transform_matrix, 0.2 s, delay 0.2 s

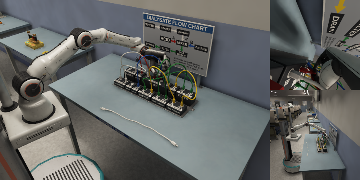R 788 -160 113, -40 -79 -46, 90 -44 -2, 0, tips 24 56 154, 27 73 156, 10 64 89, -15 61 80, -31 59 72. Base. Camera 0 -1036 836, 45 68 -57, 82 -58 -5
matrix: 0.188 0.899 -0.396 0.788 0.421 -0.438 -0.794 -0.160 -0.887 -0.017 -0.461 0.113; gripper: 0.000; thumb: 0.024 0.056 0.154; index: 0.027 0.073 0.156; middle: 0.010 0.064 0.089; ring: -0.015 0.061 0.080; little: -0.031 0.059 0.072
base: 0.000 0.000 0.000

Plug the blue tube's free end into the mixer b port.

matrix: 0.188 0.899 -0.397 0.788 0.414 -0.439 -0.798 -0.160 -0.891 -0.014 -0.454 0.099; thumb: 0.027 0.073 0.145; index: 0.031 0.056 0.146; ring: -0.015 0.061 0.079; little: -0.030 0.059 0.073
